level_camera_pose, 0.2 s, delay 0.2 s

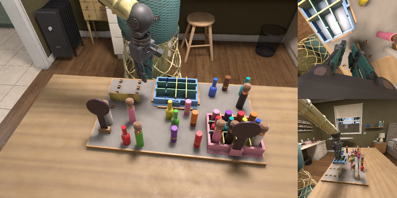R -42 538 649, 1 100 0, -76 0 -65, 18. Camera 679, -3 72 69, 100 5 0
R489635412501600500424500435018

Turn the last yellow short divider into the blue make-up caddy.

R469638408500600500467500406018
